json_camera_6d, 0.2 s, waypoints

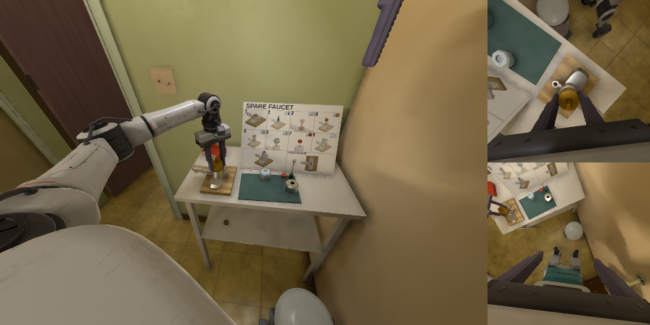R 185 -84 127, 0 80 60, 79 37 -49, 128. L -113 11 694, 0 80 60, -79 37 -49, 47. Base. Head 38 37. Camera 515, 0 -80 -60
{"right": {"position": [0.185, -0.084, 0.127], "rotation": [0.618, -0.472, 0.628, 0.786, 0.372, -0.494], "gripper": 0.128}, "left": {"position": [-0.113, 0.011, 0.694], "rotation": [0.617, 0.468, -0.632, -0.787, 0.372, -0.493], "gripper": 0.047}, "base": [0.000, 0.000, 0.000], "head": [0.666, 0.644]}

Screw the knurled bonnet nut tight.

{"right": {"position": [0.185, -0.085, 0.127], "rotation": [0.618, -0.472, 0.628, 0.786, 0.371, -0.494], "gripper": 0.128}, "left": {"position": [-0.114, 0.011, 0.694], "rotation": [0.597, 0.482, -0.642, -0.802, 0.360, -0.476], "gripper": 0.062}, "base": [0.000, 0.000, 0.000], "head": [0.652, 0.629]}
